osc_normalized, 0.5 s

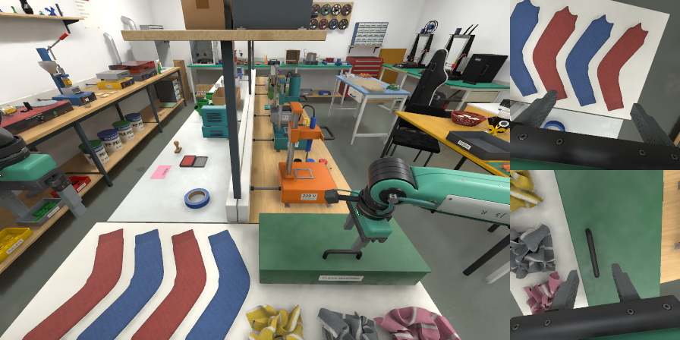R 456 -256 211, 13 0 -99, 99 -1 13, 49. L 419 421 351, 0 0 -100, 0 100 0, 110. Base. Head 0 36. Camera 142 0 650, 81 0 -58, 0 -100 0

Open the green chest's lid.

[-0.001, -0.013, -0.296, -0.005, -0.079, -0.012, 0.18, 0.000, 0.000, 0.000, 0.000, 0.000, 0.000, -1.00, 0.000, 0.000, 0.000, 0.000, 0.000]
